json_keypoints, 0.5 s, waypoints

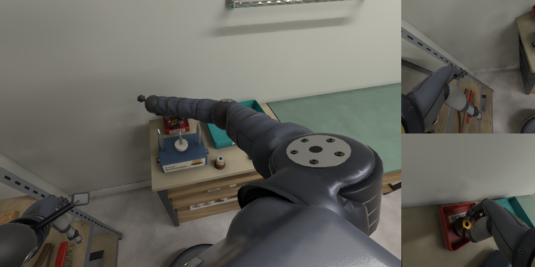R 653 -369 46, 0 0 -100, 25 -97 0, 20, tips 15 29 124, 21 64 126, 4 64 126, -13 58 122, -28 59 109. L 421 120 201, 0 0 -100, -100 0 0, 96, tips 15 12 123, 21 -106 124, 4 -106 125, -13 -107 122, -28 -104 102. Base. Head -43 50. Camera 107 -52 686, 47 -44 -77, -68 -73 0
{"right": {"points": [652.3, -369.7, 166.5, 647.4, -349.8, 46.5, 657.6, -388.7, 46.4], "thumb": [15.4, 28.9, 124.3], "index": [20.8, 63.8, 125.6], "middle": [4.0, 64.4, 125.7], "ring": [-12.6, 57.7, 121.6], "little": [-27.8, 59.3, 109.4]}, "left": {"points": [420.7, 120.1, 321.0, 362.8, 120.3, 200.9, 478.8, 120.5, 201.0], "thumb": [15.1, 12.0, 123.1], "index": [21.1, -105.7, 124.2], "middle": [4.0, -106.2, 125.3], "ring": [-12.5, -106.9, 121.5], "little": [-28.1, -104.4, 102.2]}, "base": [0.0, 0.0, 0.000], "head": [-0.750, 0.876]}

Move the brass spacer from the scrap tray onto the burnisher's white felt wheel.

{"right": {"points": [606.5, -347.9, 251.3, 599.2, -336.6, 131.4, 613.1, -357.7, 131.2], "thumb": [16.3, 42.8, 120.6], "index": [20.2, 54.4, 122.8], "middle": [4.6, 58.5, 123.5], "ring": [-12.6, 58.0, 121.6], "little": [-27.7, 58.8, 109.4]}, "left": {"points": [420.2, 119.9, 321.2, 362.4, 120.1, 201.1, 478.4, 120.3, 201.3]}, "base": [0.2, 0.0, 0.000]}
